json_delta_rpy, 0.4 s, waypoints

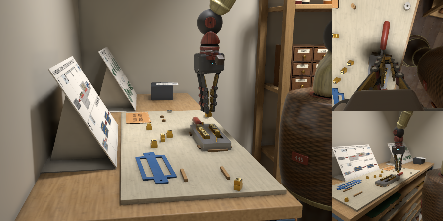R 373 -247 937, -1 -1 -100, -98 18 1, 14. Base. Camera 1088 714 1197, -48 -85 -22, -87 50 -1

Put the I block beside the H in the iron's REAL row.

{"arm": {"position": {"x": 43.2, "y": 95.2, "z": -2.0}, "rotation": {"roll": 0.6, "pitch": -0.6, "yaw": -9.9}, "grip": 0.07}, "base": {"forward": 0.2, "left": 0.0, "turn_left": 0.0}}
